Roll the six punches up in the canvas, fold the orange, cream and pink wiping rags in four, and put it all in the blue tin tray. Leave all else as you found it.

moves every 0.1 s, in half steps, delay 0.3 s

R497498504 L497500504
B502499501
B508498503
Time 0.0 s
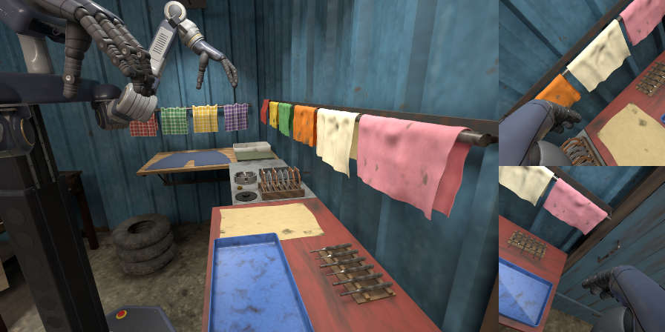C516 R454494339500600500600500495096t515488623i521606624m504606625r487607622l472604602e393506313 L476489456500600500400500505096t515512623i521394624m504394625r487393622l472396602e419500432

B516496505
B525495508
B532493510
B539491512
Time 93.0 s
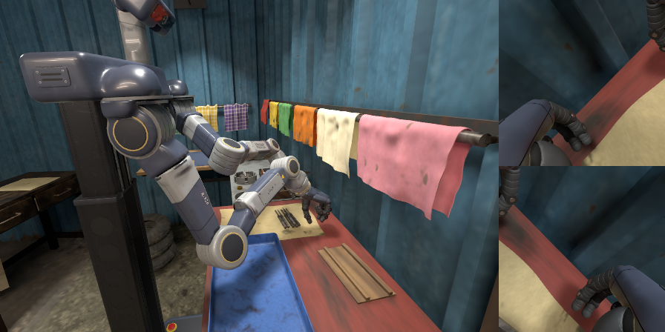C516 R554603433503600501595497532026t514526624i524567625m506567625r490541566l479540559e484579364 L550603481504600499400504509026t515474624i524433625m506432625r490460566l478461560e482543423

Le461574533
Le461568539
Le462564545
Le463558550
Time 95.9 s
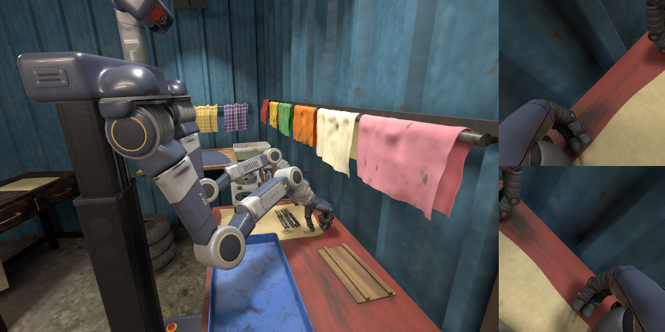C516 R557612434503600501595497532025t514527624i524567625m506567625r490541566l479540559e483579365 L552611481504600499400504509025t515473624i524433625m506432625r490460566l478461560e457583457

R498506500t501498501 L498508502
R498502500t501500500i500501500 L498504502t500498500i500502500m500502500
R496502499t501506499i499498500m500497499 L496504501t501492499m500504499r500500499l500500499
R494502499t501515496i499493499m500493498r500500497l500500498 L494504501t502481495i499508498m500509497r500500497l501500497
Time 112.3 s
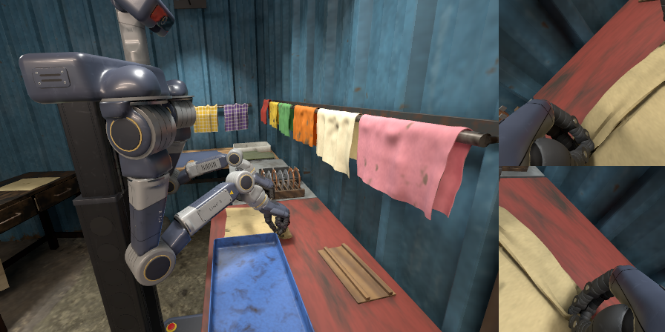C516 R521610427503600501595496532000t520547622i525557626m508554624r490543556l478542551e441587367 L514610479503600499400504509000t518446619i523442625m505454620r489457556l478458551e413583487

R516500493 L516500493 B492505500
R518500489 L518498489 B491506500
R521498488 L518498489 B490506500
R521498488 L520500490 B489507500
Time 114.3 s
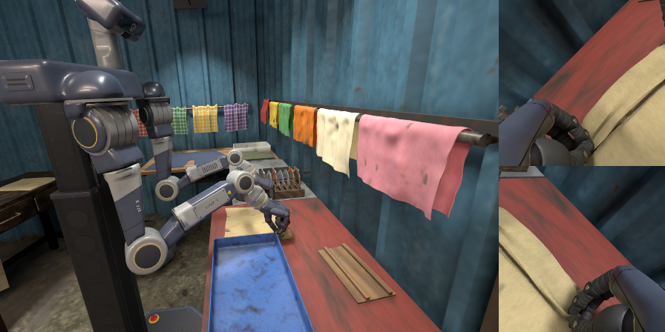C516 R521610427503600501595497532000t520547622i525557626m508554624r490543556l478542551e435586374 L514610480503600499400503509000t518446619i523442625m505454620r489457556l478458551e415587477

R518498489 L518498491 B490506500
R516498491 L516498491 B492506500
R514500493 L514498493 B493505500
R513500495 L511500494 B493504500
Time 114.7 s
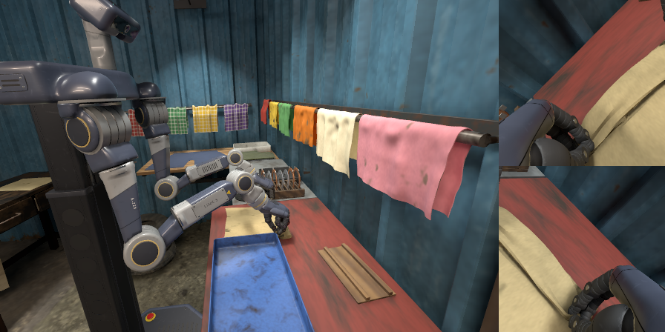C516 R521610427503600501595497532000t520547622i525557626m508554624r490543556l478542551e434585375 L514610480503600499400503509000t518446619i523442625m505454620r489457556l478458551e415586476

R509498494 L509498496 B494503500
R505498495 L507498497 B496502500
R505500497 L505500497 B497502500
L502500498
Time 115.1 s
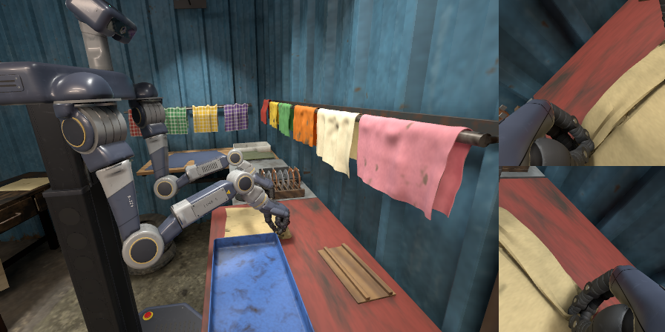C516 R521610428503600501595497532000t520547622i525557626m508554624r490543556l478542551e433584376 L514610480503600499400503509000t518446619i523442625m505454620r489457556l478458551e414585476

hold
R498498500
hold
hold
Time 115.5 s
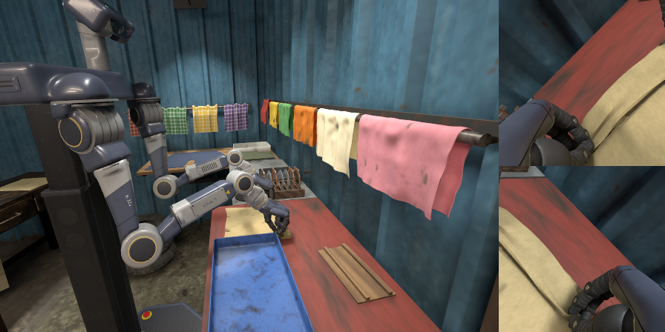C516 R521610428503600501595497532000t520547622i525557626m508554624r490543556l478542551e433584376 L514610480503600499400504509000t518446619i523442625m505454620r489457556l478458551e414585475

hold
hold
R500496500 L500496500
R502492500 L502492500
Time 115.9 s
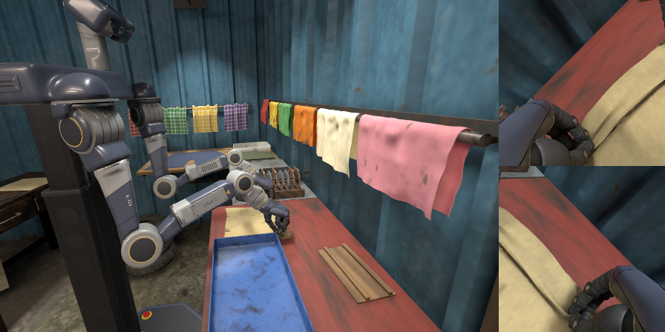C516 R521610427503600501595496532000t520547622i525557626m508554624r490543556l478542551e433584376 L514610480504600499400504509000t518446619i523442625m505454620r489457556l478458551e414585476

R502488500 L502488500
R504482501 L504482501
R504476501 L504478499
R502474500 L502474498
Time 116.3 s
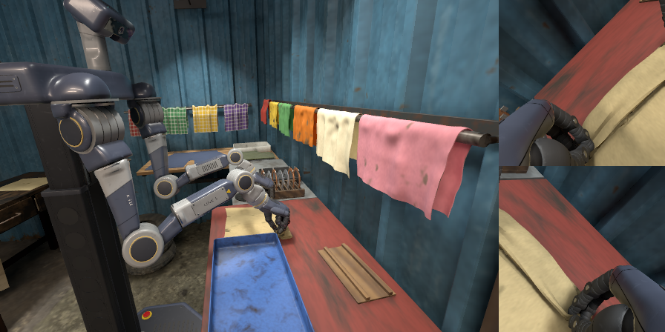C516 R521609427503600501595497532000t520547622i525557626m508554624r490543556l478542551e433584376 L515609480503600499400503509000t518446619i523442625m505454620r489457556l478458551e415584475

R500474500 L500472498
R498472500 L498472500
R496472499 L498472500
R496472499 L496474499
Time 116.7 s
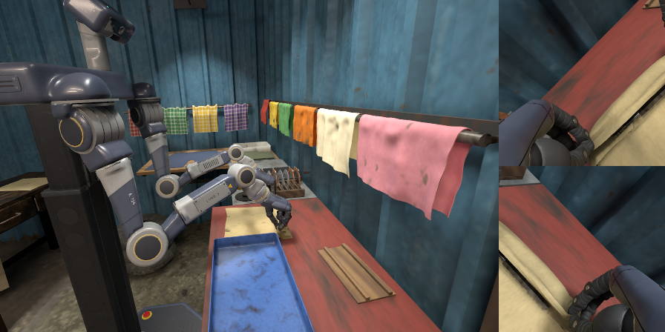C516 R522604427503600501595496532000t520547622i525557626m508554624r490543556l478542551e436583376 L516604480504600499400504509000t518446619i523442625m505454620r489457556l478458551e417583474

R494474499 L494474501
R492474498 L492474500
R490474500 L490472500
R490474500 L488474500
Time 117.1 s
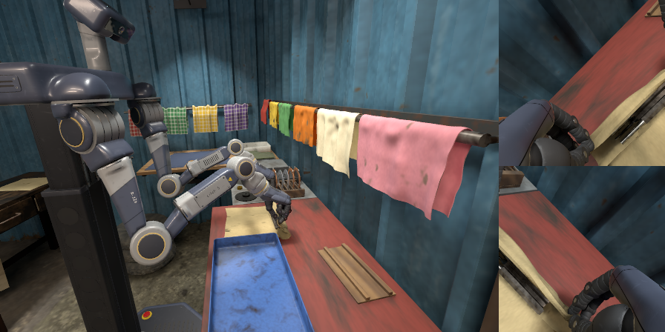C516 R522599427503600501595496532000t520547622i525557626m508554624r490543556l478542551e439582375 L515599479503600500400503509000t518446619i523442625m505454620r489457556l478458551e419583473

R488474498 L488474500
R486474497 L488476498
R486474499 L486476499
R486476499 L486476499
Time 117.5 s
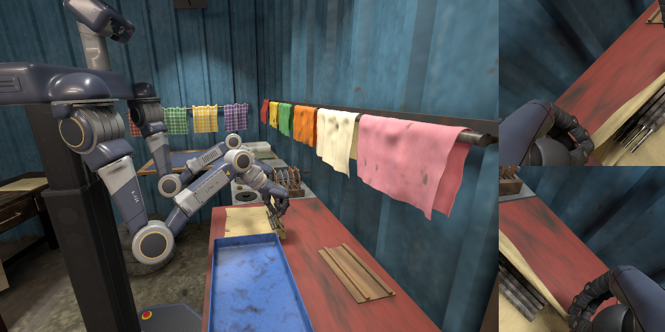C516 R520593427503600501595496532000t520547622i525557626m508554624r490543556l478542551e440581375 L513593479504600499400504509000t518446619i523442625m505454620r489457556l478458551e421582472

R486476499 L486476499
R486476499 L484476499
R484478499 L484476499
R482478498 L482478498
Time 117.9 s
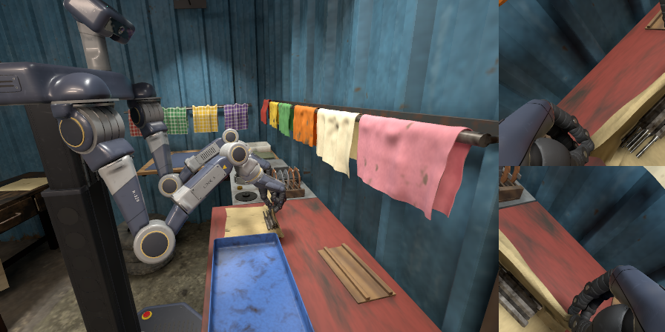C516 R518588427504600501595496532000t520547622i525557626m508554624r490543556l478542551e441581375 L511588479504600499400504509000t518446619i523442625m505454620r489457556l478458551e421582471

R482478498 L482480498
R480480498 L482480498
R480484498 L482482498
R484486499 L482486498
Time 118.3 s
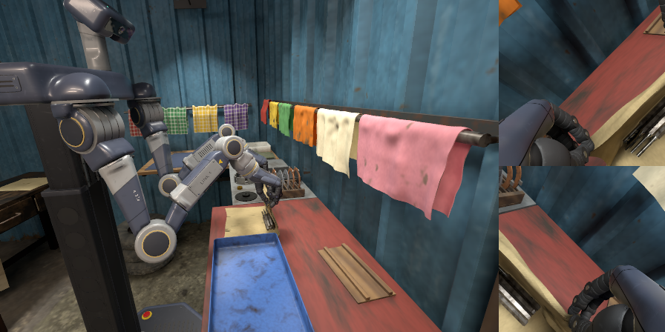C516 R514583426504600501595496532000t520547622i525557626m508554624r490543556l478542551e442580375 L508583478504600499400504509000t518446619i523442625m505454620r489457556l478458551e422581471

R488490498 L486490499
R492492498 L492494500
L496496499
hold
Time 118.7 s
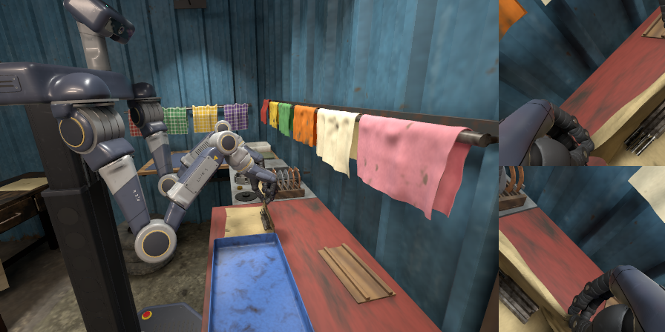C516 R511580426503600501595496532000t520547622i525557626m508554624r490543556l478542551e442580375 L504580478504600499400504509000t518446619i523442625m505454620r489457556l478458551e422581471

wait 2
R496496501 L496498501
R492494500 L494494501
R490490500 L490490500
R486488497 L486486499e502496490
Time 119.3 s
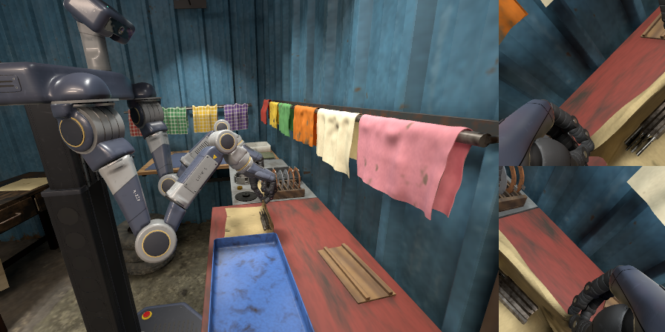C516 R510580426503600501595497532000t520547622i525557626m508554624r490543556l478542551e442580375 L504580478503600499400504509000t518446619i523442625m505454620r489457556l478458551e422581471

R484484499 L484484499
R482482498 L482484498
R482480498e509494494 L482482498
R482482498e509494494 L482482498
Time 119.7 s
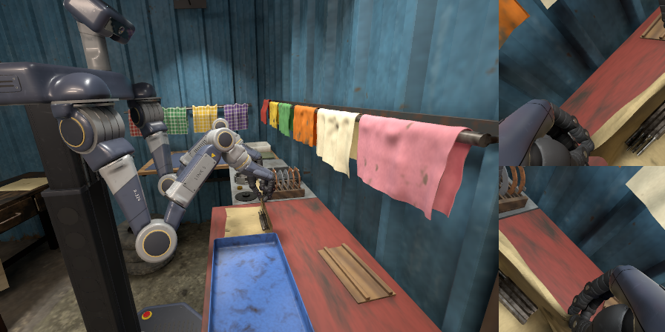C516 R509578426503600501595496532000t520547622i525557626m508554624r490543556l478542551e442580375 L502578478504600499400504509000t518446619i523442625m505454620r489457556l478458551e422581470

R482482498 L482482498
R480482498 L480482498
R480480498 L480480498
R480482498 L480482498
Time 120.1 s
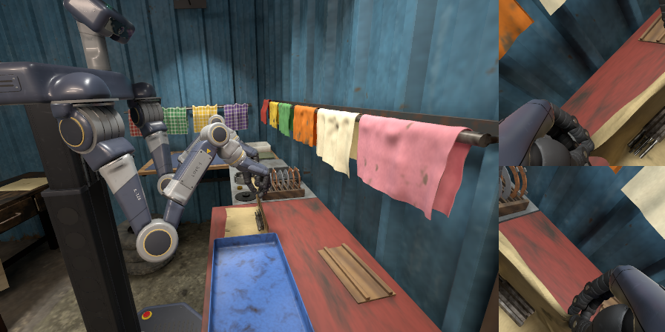C516 R505574425503600501595496532000t520547622i525557626m508554624r490543556l478542551e444579375 L498574477504600499400504509000t518446619i523442625m505454620r489457556l478458551e422581469

R482482498 L482482498
R482482498 L482482500
R482484498 L482484500
R486486499 L486486499
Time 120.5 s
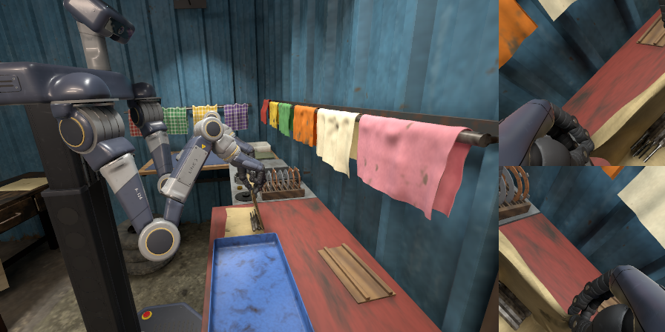C516 R501571425504600501595496532000t520547622i525557626m508554624r490543556l478542551e445579375 L495571477504600499400504509000t518446619i523442625m505454620r489457556l478458551e422580468

R490490500 L488490500
R492494500 L492494500
hold
hold
